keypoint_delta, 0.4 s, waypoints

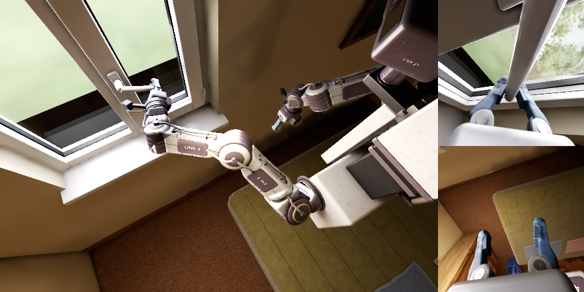R 260 772 426, 0 100 0, 87 0 49, 72. L -217 600 475, -23 16 96, 49 -83 26, 7. Base. Camera 2161, 0 92 39, 100 0 0

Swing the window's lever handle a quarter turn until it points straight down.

R500500499 L477527487479537490475514487 B500500500
